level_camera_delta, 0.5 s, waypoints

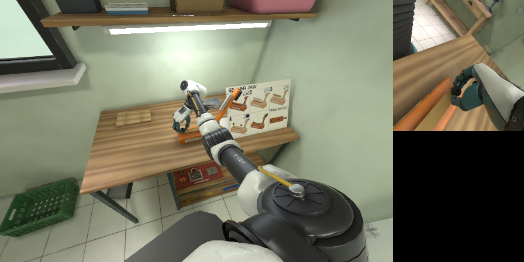R -66 565 538, 0 100 0, -83 0 -56, 23, tips 15 26 124, 24 64 126, 6 65 125, -10 40 66, -21 39 59. Base. Head -34 45. Camera 1449, 1 73 68, 100 -2 0

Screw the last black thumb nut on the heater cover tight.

R501500501500558500482t501515497i499490498m499492498r500500496l501500497 B500500500 E501500
